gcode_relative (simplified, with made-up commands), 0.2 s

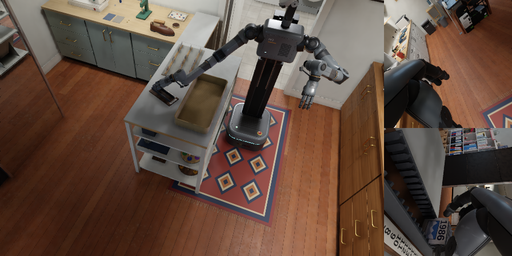R 466 -813 64, -25 -66 -71, 86 -48 15, 36, tips 17 11 123, 27 82 125, 6 44 74, -13 40 66. L 570 207 380, 0 0 -100, -100 0 0, 96, tips 17 13 122, 29 -106 123, 6 -107 125, -18 -107 121. Base. Camera 1910 -186 1583, -59 -13 -79, -29 96 6

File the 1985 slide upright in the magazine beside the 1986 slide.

T1 G91 G1 X-2.8 Y1.6 Z13.4 A0.0 B0.0 C0.0 S35.7
T1 M100 (index) 0.3 -0.4 -1.0
